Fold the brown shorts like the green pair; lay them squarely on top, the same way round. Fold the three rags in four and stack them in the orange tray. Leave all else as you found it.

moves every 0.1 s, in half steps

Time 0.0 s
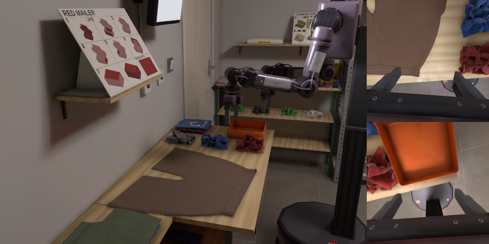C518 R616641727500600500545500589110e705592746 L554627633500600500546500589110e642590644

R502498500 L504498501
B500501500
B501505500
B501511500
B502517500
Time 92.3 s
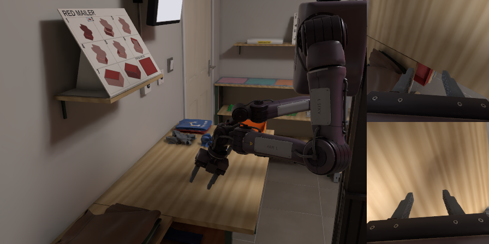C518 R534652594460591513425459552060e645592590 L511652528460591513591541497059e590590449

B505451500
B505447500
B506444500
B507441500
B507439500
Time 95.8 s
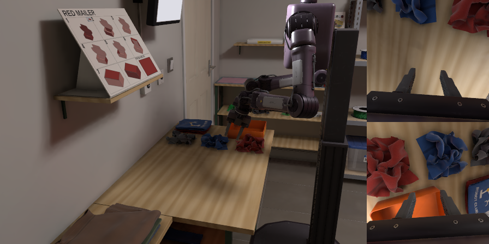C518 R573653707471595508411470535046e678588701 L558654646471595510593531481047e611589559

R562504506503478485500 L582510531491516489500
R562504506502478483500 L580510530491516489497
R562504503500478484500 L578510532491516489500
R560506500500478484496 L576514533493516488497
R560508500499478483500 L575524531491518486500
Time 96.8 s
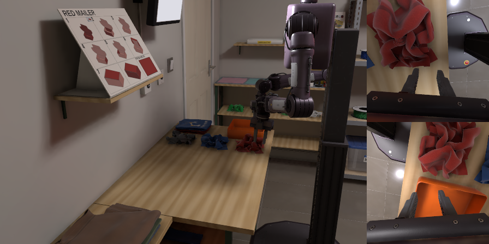C518 R604658708496600500400496497042e689582689 L595669663494600502586506450037e613594574

R526508497499490493500 L529528513499508493500
R520504496501492494500 L520520509499506496500
R510500497500496497500 L511510504
R503500497
hold
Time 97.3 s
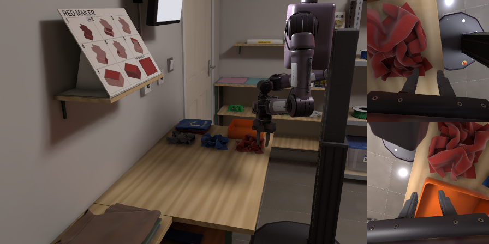C518 R607659708500600500400500492042e690581688 L599673665497600501584503446037e615594578

hold
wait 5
L506500495
L509502492
L514506491
L517508489500500500503
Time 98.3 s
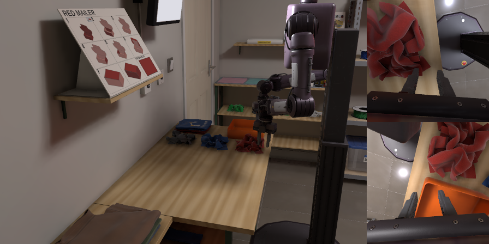C518 R607659708500600500400500492042e690581688 L601674664497600501584504446037e615594577

L517510489
L515512490500500500504
L515514490
L512516493499500498503
L505518496
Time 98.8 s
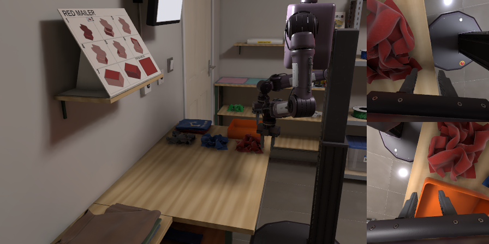C518 R607659708500600500400500492042e690581688 L604677662497600501584503446042e616594576

L500520500
L495520504
L491516505
L485508507
L482502510
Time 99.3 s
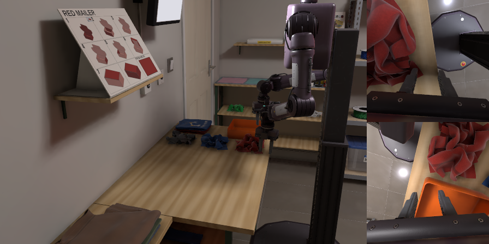C518 R607659708500600500400500492042e690581688 L602682663498600500584502446042e616594579

L482502510
L485502507
L491502505
L495504504e508500506
R500498497 L497506503
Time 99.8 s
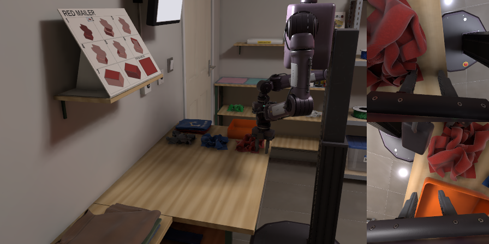C518 R607659708500600500400500492042e690581688 L599683665498600500584502446042e616595583

L500506500
hold
hold
L500506490
R500500500 L498504481
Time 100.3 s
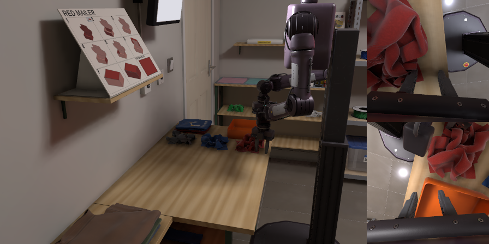C518 R607659708500600500400500492042e690581688 L598683665497600501584503446042e616595583

L494504471
L495504463500500500500
L494504455
L491504448
L489504446
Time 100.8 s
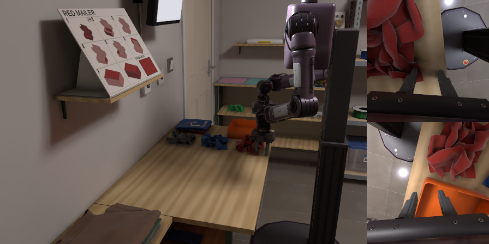C518 R607659708500600500400500492042e690581688 L596683657498600502584503446042e618594574

L489504446
L492504447
L491504445
L489504446
L491504448
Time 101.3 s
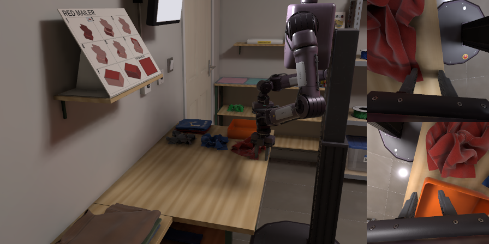C518 R607659708500600500400500492042e690581688 L594683645497600502584503446042e620591564

L492504452
L494504461
L496504470
L495504475
L497504484
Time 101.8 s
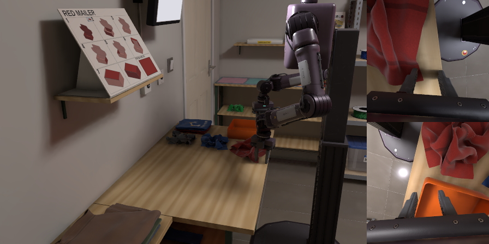C518 R607659708500600500400500492042e690581688 L592683636498600502584503446042e622589559

hold
hold
hold
R502502493500496500500 L499502493
R501504489500492500500 L499500493
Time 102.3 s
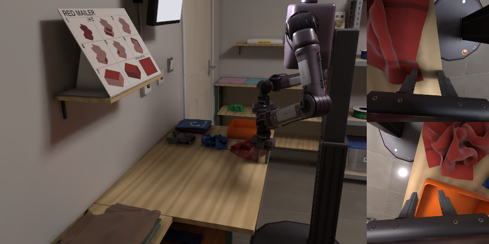C518 R607659707500600500401500490042e690581689 L592683635497600502584503446042e622588558

R502506483500488500500 L501498494
R502510480498484501500 L500494497
R503514479498480501500e508494525 L500492500
R504514476500476503500e508494535 L500490500
R502518475500472503500e504496543 L500490500
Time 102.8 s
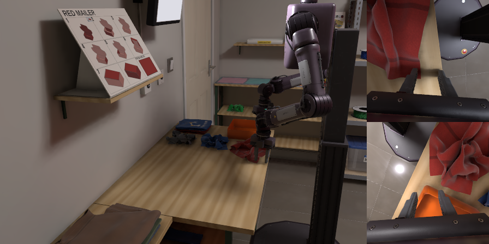C518 R607663701499600499404499471042e692580696 L591682634497600501584503446042e622588558

R501520473500470503500 L500490500
R501522479498474501500 L498494501
R499526483500478500500 L496496501500498500500
R497528484 L493496501
R500528487500496500500 L491498502500498500500
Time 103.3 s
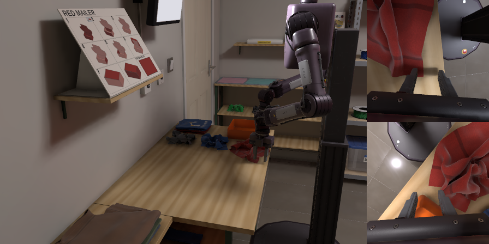C518 R607670696498600499411498454042e690581707 L590680635497600501585503447042e622588558

R498528488 L489500506500496500500
R500528490 L487498506500496500500
R498528491 L488498505500496500500
R499526493 L491498505
R500522497 L494500502500498500500
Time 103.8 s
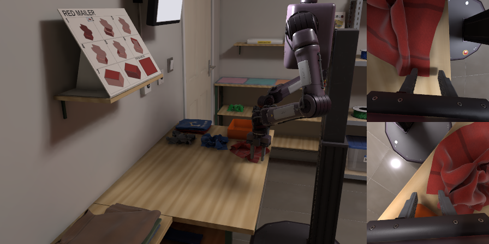C518 R606678694498600499411498454042e686583711 L587680637498600501587502450042e622589560

R502520499
R502516499 L500504500500498500500
R502514499 L500508500
R502512499 L502510499
R502510499 L502510499
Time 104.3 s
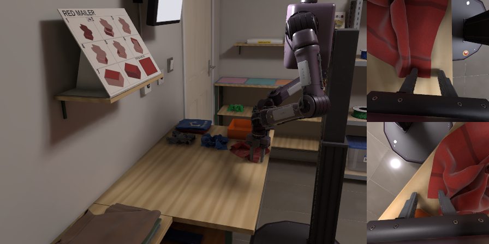C518 R606682694498600499411498454042e684584712 L586682637498600501587502451042e622590562

R502508499 L502508499
R502506499 L502508499
R502506499 L502506499
L502504499
hold
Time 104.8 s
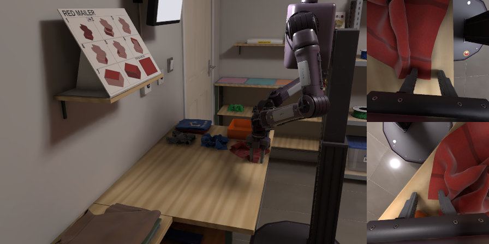C518 R606683694498600499411498454042e683584712 L586683637498600501587503451042e622590562

R502504499500500500500
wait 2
R502504499500500500494 L502504499500500500494
R499504498500500500488 L500504500500500500488
R497504497 L498504501
R493504495500500500482 L494504502500500500482
R497504497500500500500 L493504504501500502500
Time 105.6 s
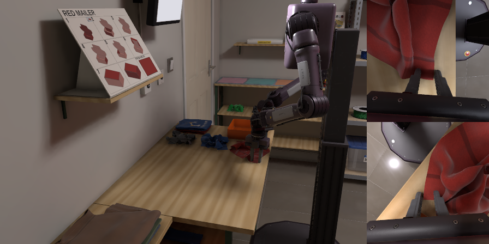C518 R605683694497600499411497454024e682584712 L585683637497600501587503451024e621590562

R497504497500500500495 L496504501500500500490
R496504495498500501500e497504490 L496504501500500500500
R496504495498500501493 L496504501501500502493
R496504495 L494504502
R495504497500500500497 L496504501501502502496
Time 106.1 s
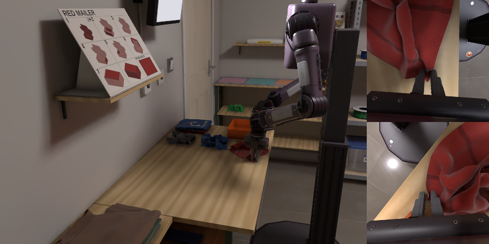C518 R603683693496600498412495453007e682584711 L584683638496600502587505451006e621590563

R493504495500500503500 L494504502
R495504497498500504495 L496504501501500504495
L496504501
R497504497497502503500 L497504500503500503500
hold
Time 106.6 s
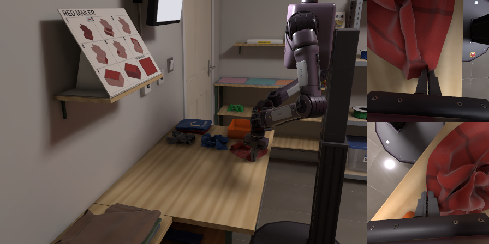C518 R602683692493600496412492454002e682584711 L583683639493600504587508451002e619590562

hold
R500496497501502502500 L497496497
R497484497503504503500 L496484495500500503500
R495472497504506505500 L495472491499500506500
R496464495505506506500 L495464488499500506500
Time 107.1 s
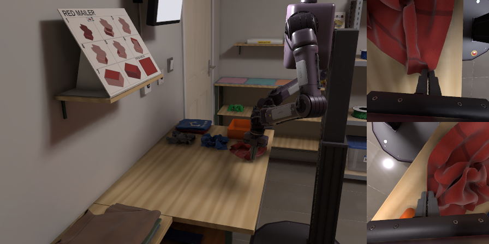C518 R601679692490600498410490457002e684583712 L581679638490599504587511451002e618589559

R494456492505508506500 L493456485501500507500
R490448490506510508500 L490448482502500509500e500484466
R487442487508512509500 L487442477502500509500e499480462
R482438484506514511500 L483440473502498509500
R474436478503516513500 L476438465505496512500
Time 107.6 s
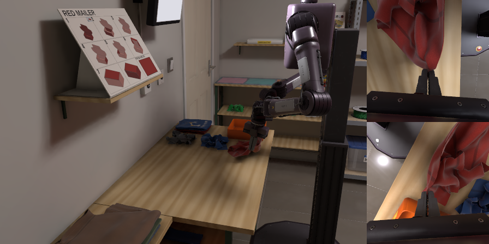C518 R597663689482598505407484467002e685580719 L577664632482598506586519452002e618584549

R467436470500518513500 L470436460504496515500
R461436465499518514500 L463436455503496513500
R458438462500518516500 L459438453505496512500
R455438462500518516500 L458440452506496513500
R454438463499516514500 L456440453506494513500
